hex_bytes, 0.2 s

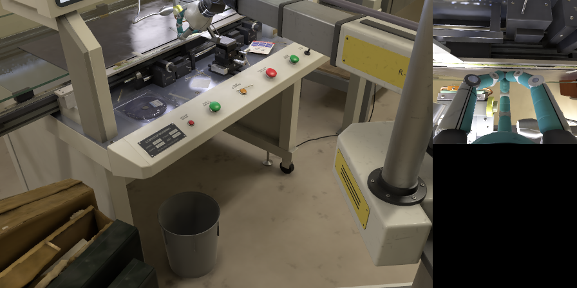R -127 520 1370, -57 66 49, -81 -36 -46, 2, tips 0 -10 145, 8 6 145, -6 4 143. Camera 1432, -2 58 82, 100 3 0

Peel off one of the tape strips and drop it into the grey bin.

800800800800800800FFF800800800800800800800800800
